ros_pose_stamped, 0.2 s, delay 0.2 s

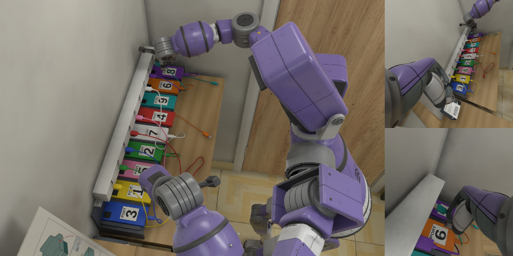R 553 -442 996, 12 3 -99, -7 -100 -4, 0, tips 17 38 107, 19 51 108, 7 44 67, -10 42 59. L 391 233 1265, 0 0 -100, -71 70 0, 5, tips 17 -32 106, 18 -62 108, 6 -43 74, -10 -41 66. Base. Camera 256 595 2078, 10 -57 -82, -98 -17 0
right_pose: {position: {x: 0.5527, y: -0.4423, z: 0.9955}, orientation: {x: -0.997, y: 0.037, z: -0.062, w: 0.018}}
right_gripper: {position: 0.0000}
right_thumb: {thumb_x: 0.0168, thumb_y: 0.0379, thumb_z: 0.1070}
right_index: {index_x: 0.0192, index_y: 0.0507, index_z: 0.1080}
right_middle: {middle_x: 0.0068, middle_y: 0.0437, middle_z: 0.0666}
right_ring: {ring_x: -0.0101, ring_y: 0.0419, ring_z: 0.0586}
left_pose: {position: {x: 0.3911, y: 0.2335, z: 1.2649}, orientation: {x: 0.385, y: -0.923, z: 0.000, w: 0.002}}
left_gripper: {position: 0.0050}
left_thumb: {thumb_x: 0.0173, thumb_y: -0.0324, thumb_z: 0.1059}
left_index: {index_x: 0.0179, index_y: -0.0616, index_z: 0.1080}
left_middle: {middle_x: 0.0063, middle_y: -0.0432, middle_z: 0.0738}
left_ring: {ring_x: -0.0101, ring_y: -0.0405, ring_z: 0.0663}
base: {forward: 0.0000, left: 0.0000, turn_left: 0.000}

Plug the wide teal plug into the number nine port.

right_pose: {position: {x: 0.5538, y: -0.4438, z: 1.0038}, orientation: {x: -0.998, y: 0.026, z: -0.053, w: 0.022}}
right_thumb: {thumb_x: 0.0177, thumb_y: 0.0445, thumb_z: 0.1035}
right_index: {index_x: 0.0203, index_y: 0.0452, index_z: 0.1045}
right_middle: {middle_x: 0.0068, middle_y: 0.0446, middle_z: 0.0641}
right_ring: {ring_x: -0.0101, ring_y: 0.0430, ring_z: 0.0566}
left_pose: {position: {x: 0.3914, y: 0.2335, z: 1.2648}, orientation: {x: 0.385, y: -0.923, z: 0.000, w: 0.002}}
left_thumb: {thumb_x: 0.0178, thumb_y: -0.0323, thumb_z: 0.1067}
left_index: {index_x: 0.0174, index_y: -0.0614, index_z: 0.1075}
left_middle: {middle_x: 0.0062, middle_y: -0.0433, middle_z: 0.0741}
left_ring: {ring_x: -0.0101, ring_y: -0.0405, ring_z: 0.0664}
